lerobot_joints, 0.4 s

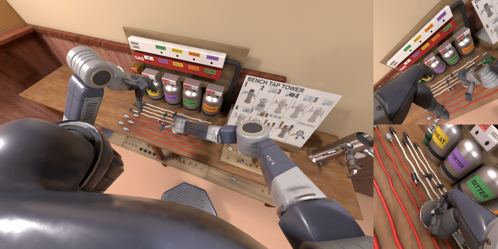R joints -25 62 -103 44 37 -42 72, 474 218 800, 0 0 -100, 87 49 0, 11, tips 17 28 106, 18 64 108, 6 44 75, -10 40 66, -21 39 60. L joints 74 58 -50 130 60 -108 27, 382 296 1130, 0 0 -100, -100 0 0, 96, tips 15 12 123, 21 -106 124, 4 -106 125, -13 -107 122, -28 -104 102. Torso joints 660. Base. Camera 99 26 1507, 50 18 -85, 33 -94 0
{"right_j1.pos": -24.7, "right_j2.pos": 62.2, "right_j3.pos": -102.5, "right_j4.pos": 44.4, "right_j5.pos": 37.1, "right_j6.pos": -41.7, "right_j7.pos": 71.8, "right_grip.pos": 11, "right_thumb_x.pos": 17.3, "right_thumb_y.pos": 27.8, "right_thumb_z.pos": 106.5, "right_index_x.pos": 17.8, "right_index_y.pos": 63.5, "right_index_z.pos": 108.0, "right_middle_x.pos": 6.3, "right_middle_y.pos": 43.5, "right_middle_z.pos": 74.6, "right_ring_x.pos": -9.9, "right_ring_y.pos": 40.1, "right_ring_z.pos": 66.4, "right_little_x.pos": -21.5, "right_little_y.pos": 39.2, "right_little_z.pos": 59.9, "left_j1.pos": 74.3, "left_j2.pos": 57.9, "left_j3.pos": -50.2, "left_j4.pos": 129.8, "left_j5.pos": 60.0, "left_j6.pos": -107.9, "left_j7.pos": 26.9, "left_grip.pos": 100, "left_thumb_x.pos": 15.0, "left_thumb_y.pos": 12.0, "left_thumb_z.pos": 123.1, "left_index_x.pos": 21.1, "left_index_y.pos": -105.7, "left_index_z.pos": 124.2, "left_middle_x.pos": 4.0, "left_middle_y.pos": -106.2, "left_middle_z.pos": 125.3, "left_ring_x.pos": -12.5, "left_ring_y.pos": -106.9, "left_ring_z.pos": 121.5, "left_little_x.pos": -28.1, "left_little_y.pos": -104.4, "left_little_z.pos": 102.2, "t1.pos": 660.5, "forward.pos": 0.0, "left.pos": 0.0, "turn_left.pos": 0.0}

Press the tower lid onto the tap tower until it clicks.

{"right_j1.pos": -24.7, "right_j2.pos": 62.2, "right_j3.pos": -102.5, "right_j4.pos": 44.4, "right_j5.pos": 37.1, "right_j6.pos": -41.7, "right_j7.pos": 71.8, "right_grip.pos": 0, "right_thumb_x.pos": 17.7, "right_thumb_y.pos": 35.9, "right_thumb_z.pos": 102.8, "right_index_x.pos": 19.1, "right_index_y.pos": 53.1, "right_index_z.pos": 103.6, "right_middle_x.pos": 6.3, "right_middle_y.pos": 43.5, "right_middle_z.pos": 71.6, "right_ring_x.pos": -9.9, "right_ring_y.pos": 40.1, "right_ring_z.pos": 63.5, "right_little_x.pos": -20.5, "right_little_y.pos": 39.1, "right_little_z.pos": 56.9, "left_j1.pos": 74.2, "left_j2.pos": 57.9, "left_j3.pos": -50.2, "left_j4.pos": 129.8, "left_j5.pos": 60.0, "left_j6.pos": -107.9, "left_j7.pos": 26.9, "left_grip.pos": 100, "left_thumb_x.pos": 15.0, "left_thumb_y.pos": 12.0, "left_thumb_z.pos": 123.1, "left_index_x.pos": 21.1, "left_index_y.pos": -105.7, "left_index_z.pos": 124.2, "left_middle_x.pos": 4.0, "left_middle_y.pos": -106.2, "left_middle_z.pos": 125.3, "left_ring_x.pos": -12.5, "left_ring_y.pos": -106.9, "left_ring_z.pos": 121.5, "left_little_x.pos": -28.1, "left_little_y.pos": -104.4, "left_little_z.pos": 102.2, "t1.pos": 660.5, "forward.pos": 0.0, "left.pos": 0.0, "turn_left.pos": 0.0}
